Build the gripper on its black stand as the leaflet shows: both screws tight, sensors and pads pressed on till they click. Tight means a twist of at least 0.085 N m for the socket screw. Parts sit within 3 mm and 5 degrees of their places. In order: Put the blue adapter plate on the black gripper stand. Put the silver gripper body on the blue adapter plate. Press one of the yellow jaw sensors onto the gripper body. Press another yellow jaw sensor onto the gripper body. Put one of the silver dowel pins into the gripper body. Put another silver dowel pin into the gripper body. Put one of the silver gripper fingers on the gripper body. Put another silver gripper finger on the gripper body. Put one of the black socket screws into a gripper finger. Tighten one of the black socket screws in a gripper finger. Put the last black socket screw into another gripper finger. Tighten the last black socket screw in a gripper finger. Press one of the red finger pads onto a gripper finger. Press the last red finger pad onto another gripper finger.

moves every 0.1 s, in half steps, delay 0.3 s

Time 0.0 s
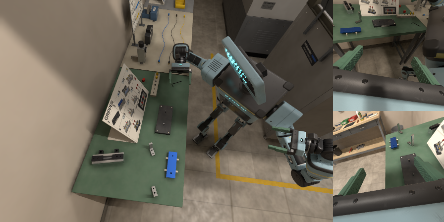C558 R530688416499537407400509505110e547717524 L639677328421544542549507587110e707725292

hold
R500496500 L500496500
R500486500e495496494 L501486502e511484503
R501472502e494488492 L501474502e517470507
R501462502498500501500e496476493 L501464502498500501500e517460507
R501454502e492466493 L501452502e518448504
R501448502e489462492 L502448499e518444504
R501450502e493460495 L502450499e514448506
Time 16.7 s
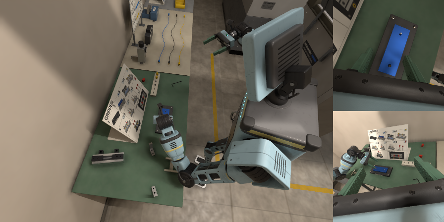C558 R568647451414536465466509594110e673678477 L503727374495583556600500509075e543720290

L453492432500462500500
L453492434500462500500
L453494434500464500500
L451494440500464500500
L447494442500464500500e492488472
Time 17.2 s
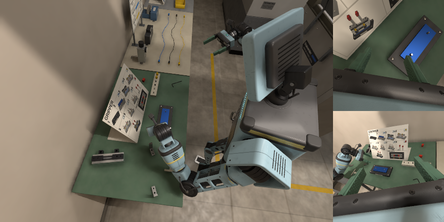C558 R568647451414536465466509594110e673678477 L490723356476583551590500543075e544721279

L445494445500464500500e487484471
L441492447500464500500
L440494450500464500500e483482484
L438492453498462501500e476474481
L437494456498464501500e470468482
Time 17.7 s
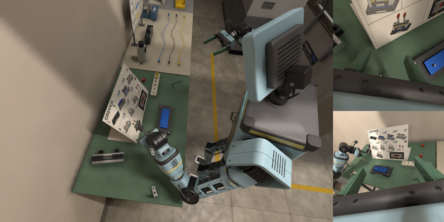C558 R568647451414536465466509594110e673678477 L476721339460582540570500571075e543719271

L434494460500464500500e469468487
L431494462500464500500e467466492
L428492465500464500500e463458494
L428492465500464500500e461452495
L428496465500464500500e462452500
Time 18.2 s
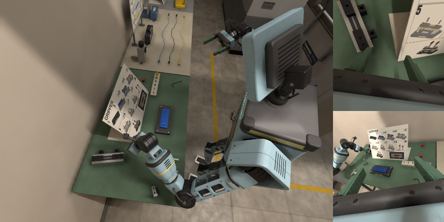C558 R568647451414536465466509594110e673678477 L458720326448583523541501591075e536711267

L429502467500464500500e464452505
L429508467501464502500e465454511
L432516468499466503500e469456518
L446530474498472501500e475464517
L462536484500480500500e483474511
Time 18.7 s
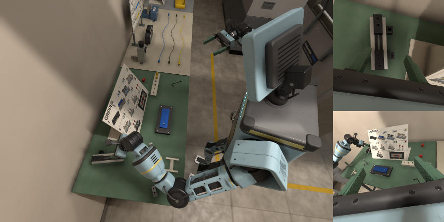C558 R568647451414536465466509594110e673678477 L438719316444583504507501600075e526699267

L480534492500490500500e491486505
L493522499e497494499
L500510500
hold
hold
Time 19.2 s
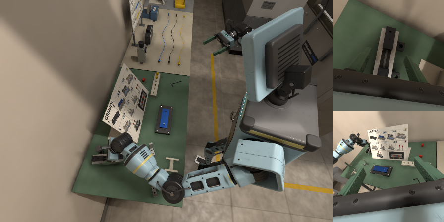C558 R568647451414536465466509594110e673678477 L427726311444582492487501599075e520690271

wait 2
L500502500
L502508499
L503514496502498499500
L503520496
L501526497
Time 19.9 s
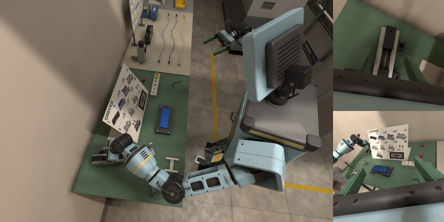C558 R568647451414536465466509594110e673678477 L427728311443582492488501599075e520690270

L500530500
L500530500
L500530500e502504499
L500528500e499498498
L500524500e499498498
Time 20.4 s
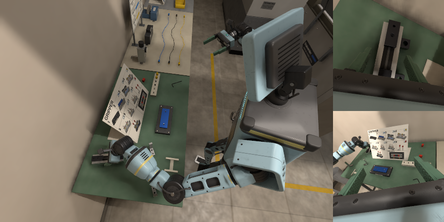C558 R568647451414536465466509594110e673678477 L427734310444582492487501599075e521692270

L500516500e500498500
L500510500
hold
hold
L500500500500500500460
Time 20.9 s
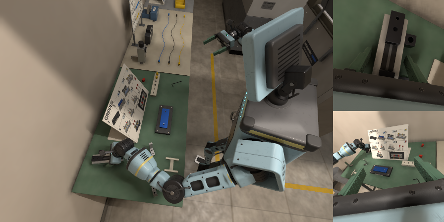C558 R568647451414536465466509594110e673678477 L427740310444582492487501599075e521692270

L500500500500500500460
L500500500500500500460
L500500500500500500460
L500500500500500500490
L500500500500500500490
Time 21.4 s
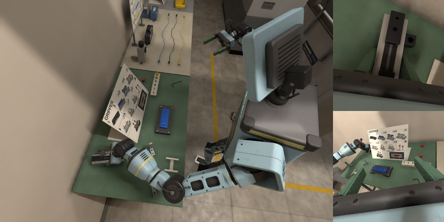C558 R568647451414536465466509594110e673678477 L427741310444582492487501599052e521692270

L500500500500500500490
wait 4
L500490500
L500474500
L500444500
L498412501
L504390503
L506386503
L517394502500506504500
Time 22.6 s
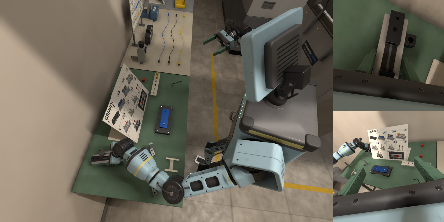C558 R567647451414536465466509594110e673678477 L427737310445583492487501599052e520691269

L537410506499514503500
L565432507501524502500
L585450512501532502500
L599474512500536500500
L598484515501536502500
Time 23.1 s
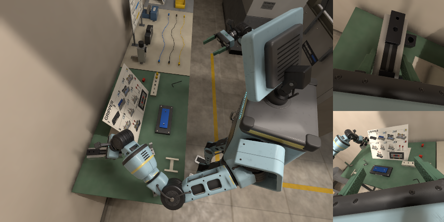C558 R568647451414536465466509594110e673678477 L431711311444583494492501600052e518683264

L599496514501536502500
L598498515500536500500
L598502515500538500500
L597502517501538502500
L593502524501536502500
